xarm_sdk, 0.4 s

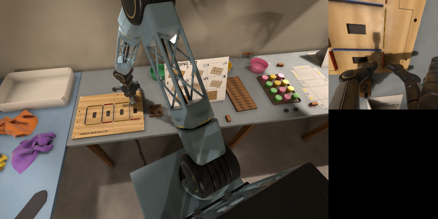R 693 81 62, 10 -8 -99, 95 -29 12, 22, tips 0 -26 176, 30 124 158, 0 19 178, -30 122 158. Base. Head -25 56. Camera 5 174 922, 50 -24 -83, -42 -91 0
arm.set_servo_cartesian([693.4, 81.2, 61.5, 173.0, 2.3, 72.5])
arm.set_gripper_position(121)
arm.move_thumb(0.0, -25.7, 176.1)
arm.move_index(30.3, 123.6, 158.0)
arm.move_middle(0.0, 19.3, 177.9)
arm.move_ring(-30.3, 122.4, 158.3)
base.move(0.0, 0.0, 0.0)
head.move(-25.1, 56.3)

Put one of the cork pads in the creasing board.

arm.set_servo_cartesian([663.6, 55.5, 131.0, 173.2, 3.0, 60.0])
arm.set_gripper_position(209)
arm.move_thumb(0.0, -31.7, 176.1)
arm.move_index(30.3, 124.2, 157.7)
arm.move_middle(0.0, 29.3, 177.9)
arm.move_ring(-30.3, 123.8, 157.0)
base.move(0.0, -0.1, 0.0)
